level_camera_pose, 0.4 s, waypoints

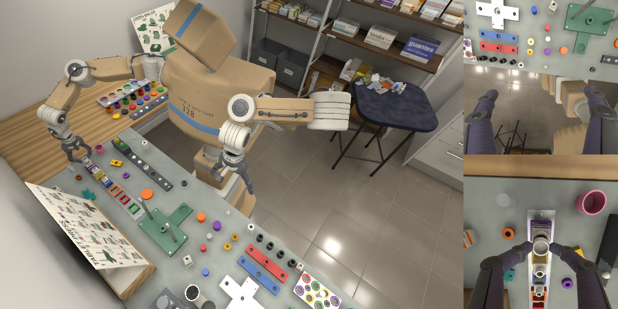R -709 982 694, 0 100 0, 64 0 77, 23, tips 0 -20 146, 0 20 146. L 27 686 402, 0 100 0, -87 0 48, 126, tips 0 75 146, 0 -74 147. Base. Camera 1081, 3 80 60, 100 -4 0
R323746424500600500564500577023t500500500i500500500 L507671351500600500413500548126t500500500i500500500 B500500500

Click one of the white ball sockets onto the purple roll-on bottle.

R323748424500600500564500577007t500505499i500493498 L507671350
